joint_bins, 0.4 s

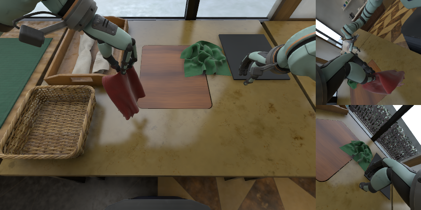R joints 49 70 -23 122 84 -100 83, 536 -271 122, -1 1 -100, 100 0 -1, 25, tips 13 20 104, 18 58 105, 3 58 105. L joints 84 58 -40 111 135 -94 8, 464 77 231, 0 0 -100, 3 100 0, 0, tips 12 -29 105, 19 -39 104, 3 -41 105. Torso joints 144. Base. Head 0 43. Camera 209 -1 487, 53 0 -85, 0 -100 0

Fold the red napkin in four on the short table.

128 128 128 128 129 128 128 80 128 128 128 128 128 128 128 128 128 116 154 146 147 148 123 127 0 128 128 128 128 128 128 128 128 128 127 128 128 128 128 128
